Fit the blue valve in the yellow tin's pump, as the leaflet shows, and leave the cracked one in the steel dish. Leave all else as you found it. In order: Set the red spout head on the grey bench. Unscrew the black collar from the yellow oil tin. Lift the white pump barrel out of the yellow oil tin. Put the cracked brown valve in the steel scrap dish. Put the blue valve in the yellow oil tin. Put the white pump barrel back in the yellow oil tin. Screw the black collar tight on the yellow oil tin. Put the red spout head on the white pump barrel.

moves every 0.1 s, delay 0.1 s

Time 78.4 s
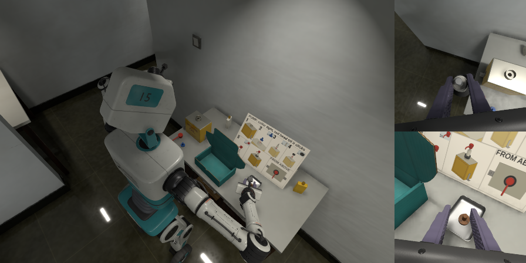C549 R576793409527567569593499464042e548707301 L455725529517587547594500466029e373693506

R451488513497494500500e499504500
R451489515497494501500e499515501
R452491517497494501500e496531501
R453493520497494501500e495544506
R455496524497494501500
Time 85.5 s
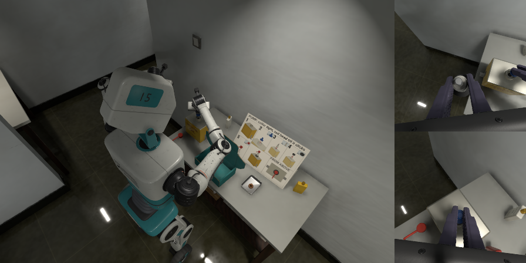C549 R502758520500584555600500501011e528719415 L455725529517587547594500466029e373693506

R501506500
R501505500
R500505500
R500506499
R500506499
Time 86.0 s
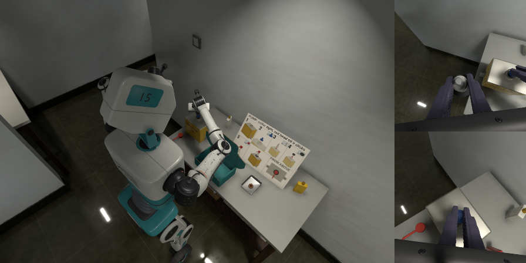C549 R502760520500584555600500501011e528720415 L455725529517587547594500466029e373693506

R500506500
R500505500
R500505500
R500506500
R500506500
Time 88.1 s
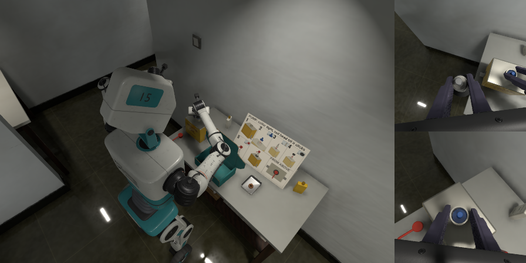C549 R502767520500584554600500501042e528724414 L455725529517587547594500466029e373693506

R503469481 L513507498500504500500
R506468474499501501500 L524513496500507500500
R510469466499503502500 L535519494500510500500
R512469460499503502500e524496481 L542523493500513500500
R513469458498503502500e522496481 L545524492500514500500
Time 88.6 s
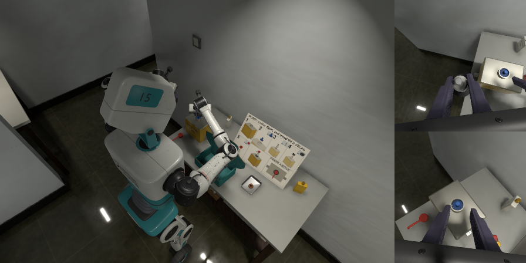C549 R505752508500584554600501499042e537720408 L465730527521587545590500457029e379694508

R513470458498503502500e521494481 L546524491500514499500
R514470459498503502500 L546525491500515499500
R515470459498503502500 L545524492501515499500
R516473459498503502500 L544523492501514499500
R519477459498503502500e523483472 L539521493500512499500
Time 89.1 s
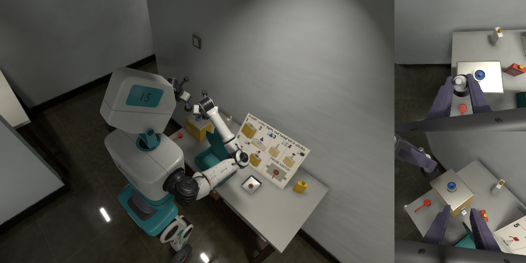C549 R512735485500585553600504493042e549717397 L489744523532587538575500434029e395699511

R523482459498503503500e525480465 L530516495500509499500
R527487459498503503500e524482459 L519510496500506499500
R530491460498503502500 L509504498500503500500
R531494464498503502500
R528498470498503502500
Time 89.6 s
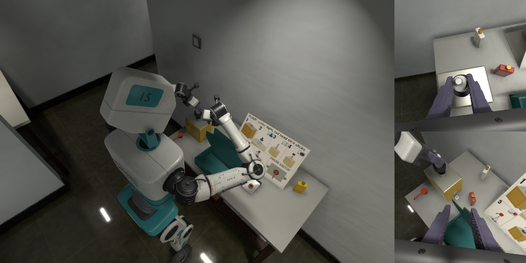C549 R525726463500586552599508487042e561709377 L503752520538587532565500424029e404702511

R521500478
R510501489
hold
R500500501
hold
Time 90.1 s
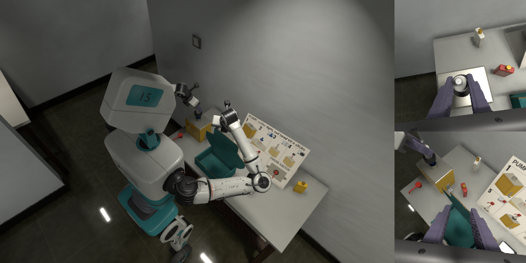C549 R534725454500586551598510484042e564710366 L503751520538587532565500424029e404702511

hold
L500502500
L500504500
L500505499
L501505499
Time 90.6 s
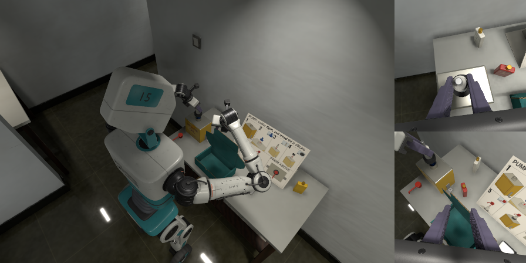C549 R534725454500586550598509484042e564710366 L503753520538587532565500424029e404702511

L501506499
L501506499
L500506499
L500506500
L500506501
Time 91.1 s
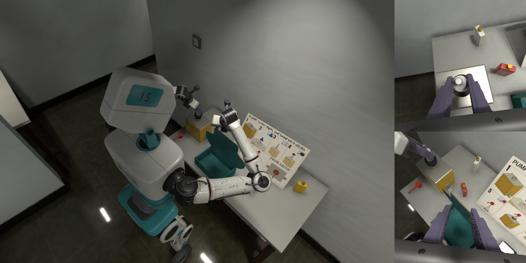C549 R534725454500586550598509484042e564710366 L504756519538587532565500424029e404703511

L500505500
L500505500
L500505500
L500506500
L500506500
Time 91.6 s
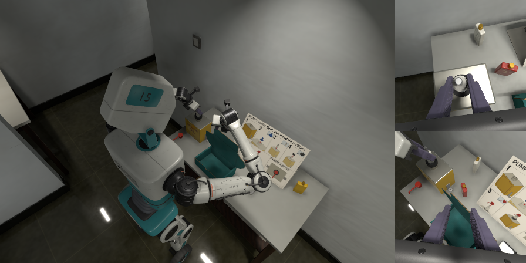C549 R534725454500586550598509484042e564710366 L504759520538587532565500424029e404705511

L500505500
L500505500
L500506500
L500505500
hold
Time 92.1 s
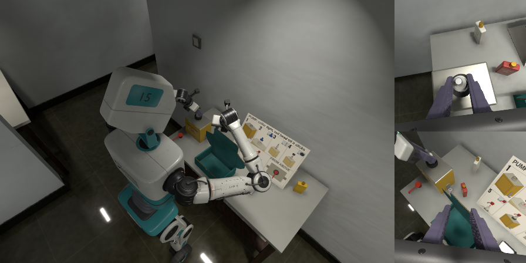C549 R534725454500586550598509484042e564710366 L504762520538587532565500424029e404706511

hold
L499501500500500500539
hold
hold
hold
L500501500
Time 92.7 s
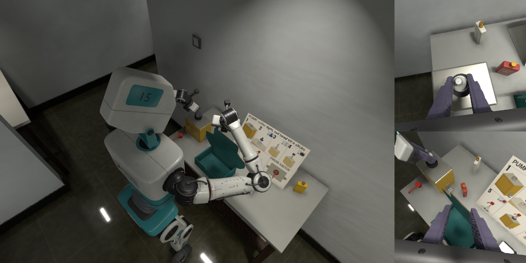C549 R534725454500586550598509484042e564710366 L504762520538586532565500424032e404706511

hold
hold
hold
L500500500498497501500
L499502500493491504500
L499504500488483507500
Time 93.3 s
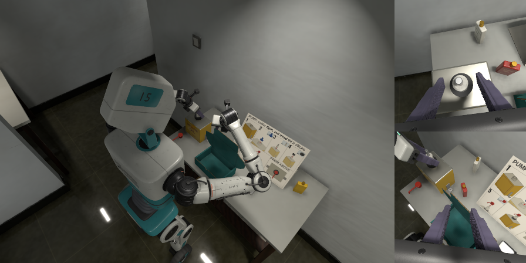C549 R534725454500586550598509484042e564710366 L504762520537587532566499425068e405706511

L498505499484476509500
L498505499481472511500
L497506498480470511500
L498505497482467510500
L499504498486463507500
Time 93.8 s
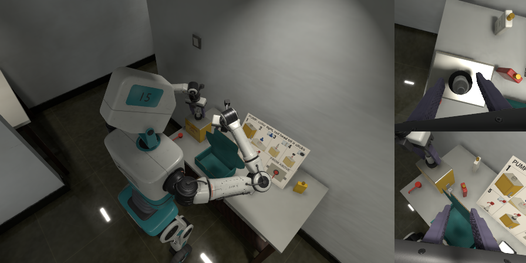C549 R534725454500586550598509484042e564710366 L502765519510599513593496462068e421705509

L500504499491459503500
L499504499496454501500
L499504500499451500500
L500504501500450500500
L500504501500450500500
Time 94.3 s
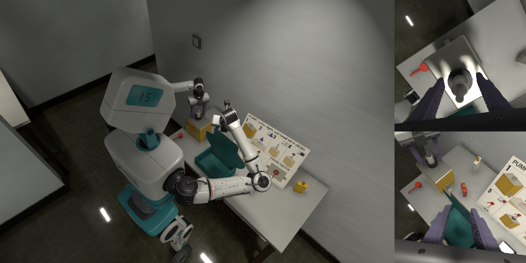C549 R534725454500586550598509484042e564710366 L502767518500600500591501541068e429707506

L500504500501450500500
L500503500501450500500
L500503500500451499500
L500503500500455499500
L500503500500464500500
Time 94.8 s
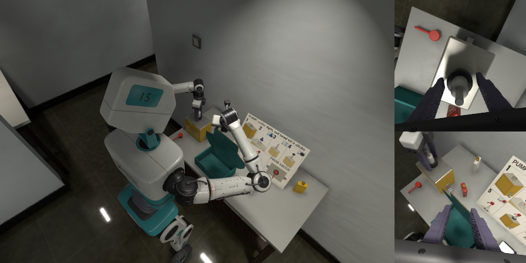C549 R534725454500586550598509484042e564710366 L502769518500600500520500598068e428709506

L501502500500476500460
L500501500500489500460
L500500500500497500460
L500500500500500500460
L500500501501500500490
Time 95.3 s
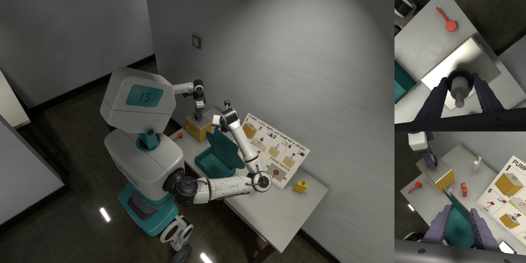C549 R534725454500586550598509484042e564710366 L502770518500600500482501598051e428710506

L500500501501500500490
L500500501500501500490
hold
R500500500
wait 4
L500500501501523500500
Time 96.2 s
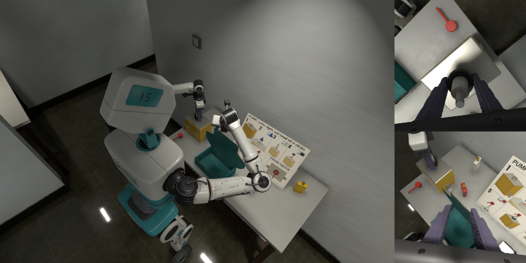C549 R534725454500586550598509484042e564710366 L502770518500600500482500598051e428710506

L500500501501546500500
L500500501500554500500
L500500501500554500500
L500500501501554500500
L500500502500555500500
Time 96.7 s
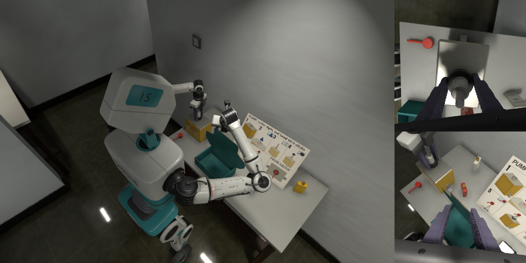C549 R534725454500586550598509484042e564710366 L502770518500600500562500579051e428709506

L500500502500555500500
L500500502500555500500
L500500502500554500500
L500500502500554499500
L501500502500555499500
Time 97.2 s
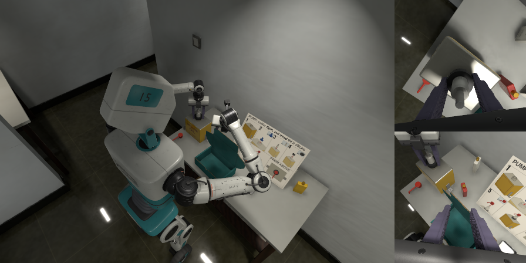C549 R534725454500586550598509484042e564710366 L502770518500600500599500487051e428707506

L501500502500555500500
L501500502500555499500
L501500502500551499514
L501500502500531499500
L501500501500511499500
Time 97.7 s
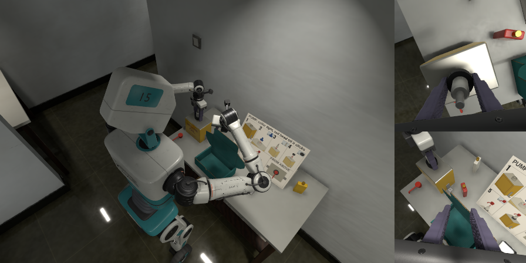C549 R534725454500586550598509484042e564710366 L502770518500600500546500411051e428706506

hold
hold
hold
L500500500500496500500
L500500500500478500500
